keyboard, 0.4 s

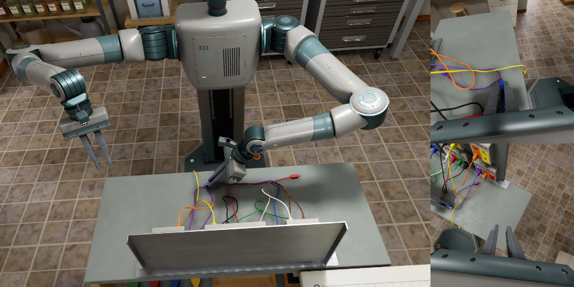R -385 776 588, 12 95 -29, -92 0 -38, 22. L -59 980 637, -57 82 -5, -9 0 100, 11. Base. Camera 1002, -4 77 64, 100 5 0

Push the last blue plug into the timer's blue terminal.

L> d21 r40 w11 q1 x11
